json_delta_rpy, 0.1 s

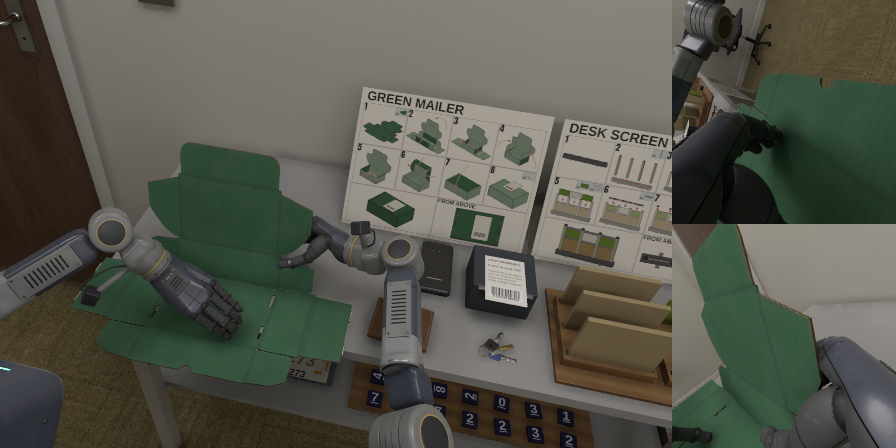R 632 -139 843, -27 86 -44, 92 36 14, 42, tips 15 18 124, 22 76 125, 4 75 125, -12 75 122, -28 78 109. L 519 -21 764, 33 -24 -91, 53 85 -2, 96, tips 13 12 122, 21 -106 124, 4 -107 126, -13 -106 122, -28 -104 102. Base. Camera -58 -279 1568, 73 4 -68, 12 -99 6

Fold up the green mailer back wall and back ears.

{"right": {"position": {"x": -10.2, "y": 0.1, "z": -1.2}, "rotation": {"roll": -1.0, "pitch": -3.4, "yaw": 2.1}, "grip": 0.42}, "left": {"position": {"x": -0.8, "y": 0.5, "z": -0.3}, "rotation": {"roll": -1.5, "pitch": -2.1, "yaw": 0.3}, "grip": 0.93, "thumb": {"thumb_x": 1.0, "thumb_y": 0.7, "thumb_z": -0.5}}}
